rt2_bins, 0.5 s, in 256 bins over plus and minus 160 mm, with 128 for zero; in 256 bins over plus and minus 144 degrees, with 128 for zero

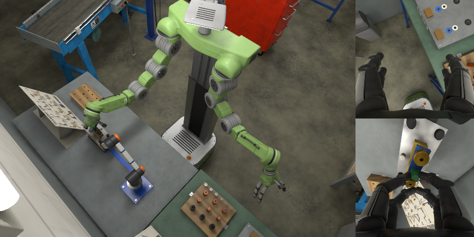R 656 -296 199, 11 -32 -94, 94 34 -1, 12, tips 19 -13 146, 18 15 146, -18 7 144, -18 -4 144. L 269 719 261, 17 47 -87, 91 -42 -5, 126, tips 18 74 147, 18 -74 147, -18 -74 147, -18 74 147. Base. Camera 845 541 1505, -39 -32 -86, -68 73 4

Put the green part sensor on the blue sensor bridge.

0 128 128 127 128 128 128 255 128 119 132 128 142 135 128 137 133 128 119 134 128 128 128 128 128 128 0 128 128 128 128 128 128 128 128 128 128 128 128 128 128 128
